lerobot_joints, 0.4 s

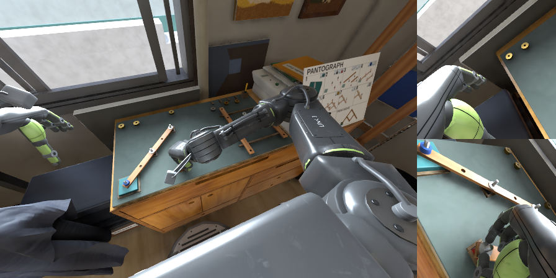R joints 81 35 -97 134 40 -76 77, 362 -26 29, 1 0 -100, 87 49 1, 8, tips 18 30 107, 18 61 108, 7 45 64, -10 42 58, -22 41 52. L joints 70 58 -40 125 66 -103 52, 440 251 206, 0 0 -100, -100 0 0, 96, tips 15 12 123, 21 -106 124, 4 -106 125, -13 -107 122, -28 -104 102. Torso joints 352. Base. Head -21 51. Camera 93 -27 495, 58 -23 -78, -36 -93 0
{"right_j1.pos": 81.2, "right_j2.pos": 34.6, "right_j3.pos": -96.8, "right_j4.pos": 134.1, "right_j5.pos": 40.2, "right_j6.pos": -75.7, "right_j7.pos": 76.7, "right_grip.pos": 8, "right_thumb_x.pos": 17.9, "right_thumb_y.pos": 30.4, "right_thumb_z.pos": 107.0, "right_index_x.pos": 18.1, "right_index_y.pos": 61.2, "right_index_z.pos": 108.1, "right_middle_x.pos": 6.5, "right_middle_y.pos": 44.6, "right_middle_z.pos": 64.1, "right_ring_x.pos": -10.3, "right_ring_y.pos": 41.6, "right_ring_z.pos": 57.7, "right_little_x.pos": -21.7, "right_little_y.pos": 41.2, "right_little_z.pos": 52.1, "left_j1.pos": 69.8, "left_j2.pos": 57.8, "left_j3.pos": -40.3, "left_j4.pos": 124.9, "left_j5.pos": 66.3, "left_j6.pos": -102.5, "left_j7.pos": 51.8, "left_grip.pos": 100, "left_thumb_x.pos": 15.0, "left_thumb_y.pos": 12.0, "left_thumb_z.pos": 123.1, "left_index_x.pos": 21.1, "left_index_y.pos": -105.6, "left_index_z.pos": 124.2, "left_middle_x.pos": 4.0, "left_middle_y.pos": -106.2, "left_middle_z.pos": 125.3, "left_ring_x.pos": -12.6, "left_ring_y.pos": -106.9, "left_ring_z.pos": 121.5, "left_little_x.pos": -28.1, "left_little_y.pos": -104.4, "left_little_z.pos": 102.2, "t1.pos": 351.9, "forward.pos": 0.0, "left.pos": 0.0, "turn_left.pos": 0.0, "pan.pos": -21.3, "tilt.pos": 51.0}

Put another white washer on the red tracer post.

{"right_j1.pos": 81.1, "right_j2.pos": 34.6, "right_j3.pos": -96.9, "right_j4.pos": 134.1, "right_j5.pos": 40.0, "right_j6.pos": -75.6, "right_j7.pos": 76.7, "right_grip.pos": 6, "right_thumb_x.pos": 16.9, "right_thumb_y.pos": 30.3, "right_thumb_z.pos": 107.1, "right_index_x.pos": 18.1, "right_index_y.pos": 60.2, "right_index_z.pos": 108.1, "right_middle_x.pos": 6.5, "right_middle_y.pos": 44.7, "right_middle_z.pos": 64.1, "right_ring_x.pos": -10.4, "right_ring_y.pos": 41.8, "right_ring_z.pos": 57.6, "right_little_x.pos": -21.2, "right_little_y.pos": 40.8, "right_little_z.pos": 52.3, "left_j1.pos": 69.8, "left_j2.pos": 57.8, "left_j3.pos": -40.3, "left_j4.pos": 124.9, "left_j5.pos": 66.3, "left_j6.pos": -102.5, "left_j7.pos": 51.8, "left_grip.pos": 100, "left_thumb_x.pos": 15.0, "left_thumb_y.pos": 12.0, "left_thumb_z.pos": 123.1, "left_index_x.pos": 21.1, "left_index_y.pos": -105.6, "left_index_z.pos": 124.2, "left_middle_x.pos": 4.0, "left_middle_y.pos": -106.2, "left_middle_z.pos": 125.3, "left_ring_x.pos": -12.6, "left_ring_y.pos": -106.9, "left_ring_z.pos": 121.5, "left_little_x.pos": -28.1, "left_little_y.pos": -104.4, "left_little_z.pos": 102.2, "t1.pos": 351.9, "forward.pos": 0.0, "left.pos": 0.0, "turn_left.pos": 0.0, "pan.pos": -21.2, "tilt.pos": 51.0}
